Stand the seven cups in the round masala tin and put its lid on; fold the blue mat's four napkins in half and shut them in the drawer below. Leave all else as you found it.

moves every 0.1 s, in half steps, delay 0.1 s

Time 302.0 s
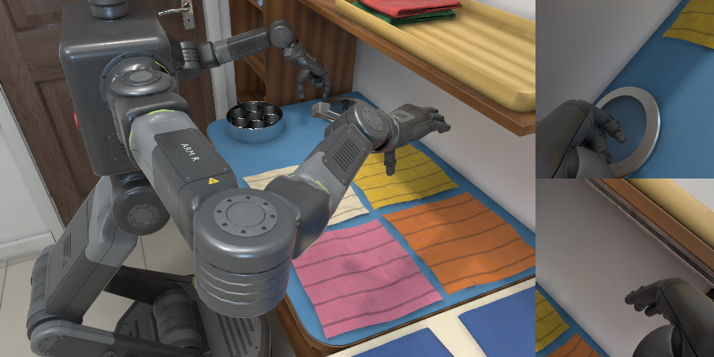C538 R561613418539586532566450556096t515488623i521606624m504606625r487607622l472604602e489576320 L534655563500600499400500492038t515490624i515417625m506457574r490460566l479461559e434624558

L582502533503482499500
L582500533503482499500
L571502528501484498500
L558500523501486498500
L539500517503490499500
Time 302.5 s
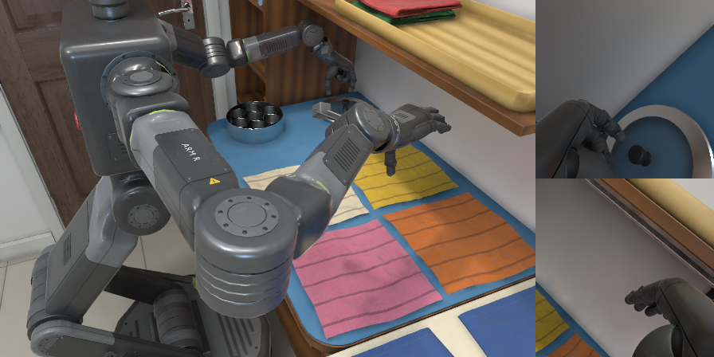C538 R561613418539586532566450556096t515488623i521606624m504606625r487607622l472604602e489576320 L554656570499600499403499477038t515490624i515417625m506457574r490460566l479461559e455618551

L523498512501494498500
L508498506
L501498503
hold
hold
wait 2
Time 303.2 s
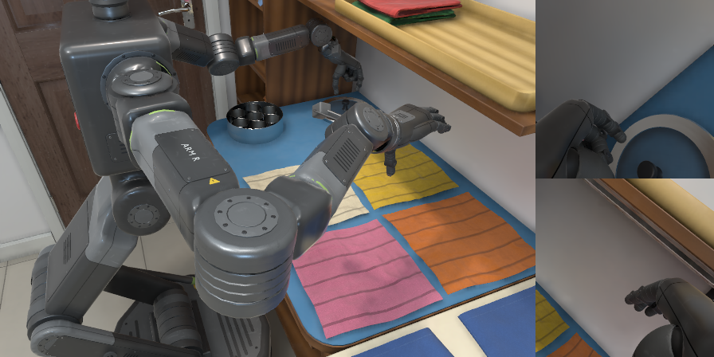C538 R561613418538586532566450556096t515488623i521606624m504606625r487607622l472604602e489576320 L558656572500600500403500474038t515490624i515417625m506457574r490460566l479461559e458616549

hold
L496496500
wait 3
Lt500501500i500499500m500500501
Lt500505501i502493501m499499512
Lt500513501i505486501m498486534
Lt500519499i507481499m499456547
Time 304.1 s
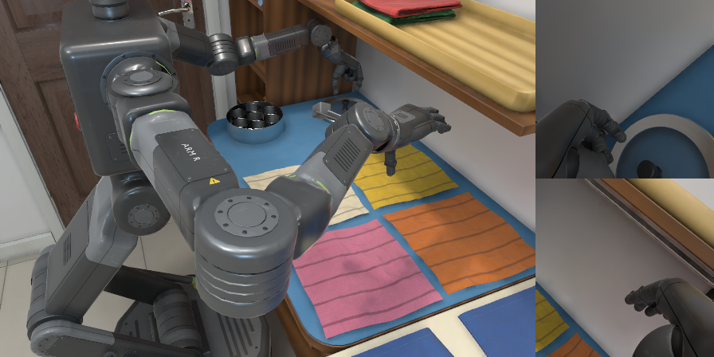C538 R561613418538586532566450556096t515488623i521606624m504606625r487607622l472604602e489576320 L558656572500600500403500474043t515493625i516412626m506457582r490460566l479461559e458616549

Lt500517498i506488499m501442537
Li504492498m502452517
Lm502474502
hold
hold
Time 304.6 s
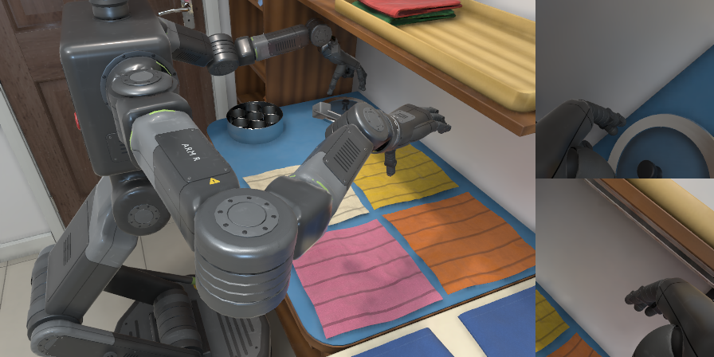C538 R561613418538586532566450556096t515488623i521606624m504606625r487607622l472604602e489576320 L558656572500600500403500474096t515512623i523396625m507396626r490460566l479461559e458616549

hold
hold
hold
L497498501
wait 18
L497500501t500494502i501501501m500501500
L497502501t500488502i501507501m500507500
L498506499t500484501i500512500m500512500
L500508500t500489500i500512500m500512500
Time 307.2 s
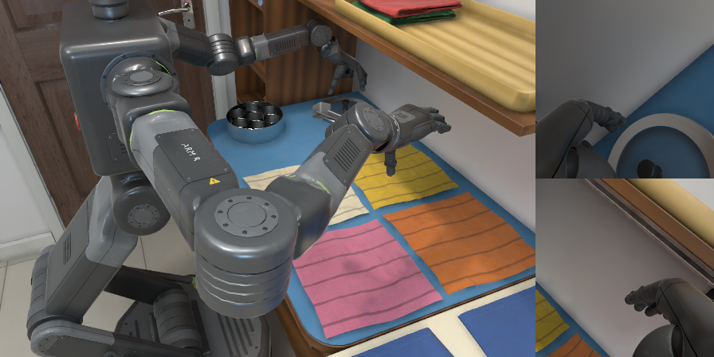C538 R561613418538586532566450556096t515488623i521606624m504606625r487607622l472604602e489576320 L557657572500600500403500474089t515504625i524401626m507398625r490460566l479461559e458616549

L499510502502498501500t500492499i500510499m500512500
L497510501t500491500i500511500m500512500
L498512499t500493500i500512500m500512500
L498512499t500494500i500505500m500511500
L497512501i500505500m500505500
